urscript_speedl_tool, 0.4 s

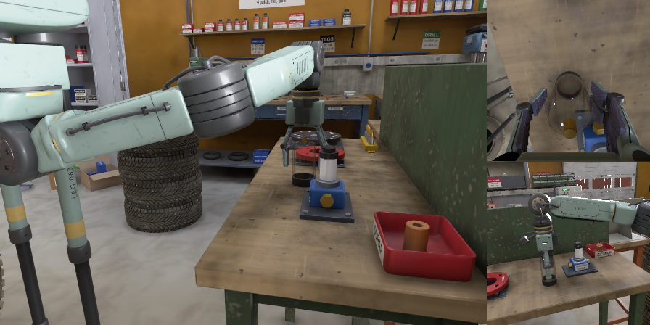R 143 219 794, 0 100 0, 94 0 -34, 74. Camera 1157, -1 27 96, 100 2 0

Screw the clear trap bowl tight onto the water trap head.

speedl(in_tool([0.002, 0.000, 0.003, 0.00, -0.01, -0.02]), a=5)
rq_move(150)
